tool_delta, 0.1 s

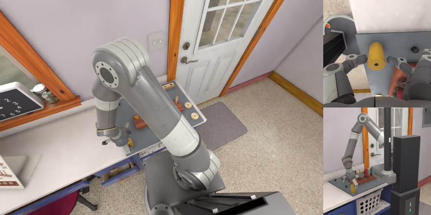R -216 819 287, 15 98 9, -36 -4 93, 50, tips 0 -38 160, 30 123 159, 0 35 162, -30 125 157. Base. Head -15 56. Camera 1661, 0 82 57, 100 0 0

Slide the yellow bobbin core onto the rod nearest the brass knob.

R501499505500501500501t500500500i500503497m500500500r500500499 B500500500 E501500
